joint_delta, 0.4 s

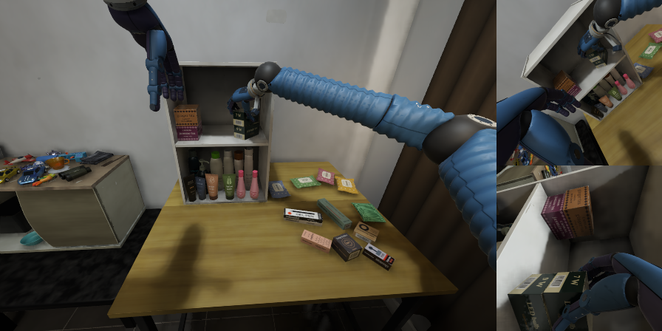R joints 110 32 -84 88 67 -52 -4, 932 -44 397, 61 -13 -78, 46 86 21, 68, tips 14 1 143, 23 84 142, 6 83 142, -11 84 138. L joints 131 45 -77 118 93 -100 73, 550 132 517, 0 0 -100, -100 0 0, 116, tips 15 27 139, 23 -111 142, 6 -111 142, -10 -112 137. Torso joints 252. Camera 149 -5 572, 88 -6 -46, -7 -100 1

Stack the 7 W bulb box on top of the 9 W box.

R499502500501500500500496t500501501i500500500
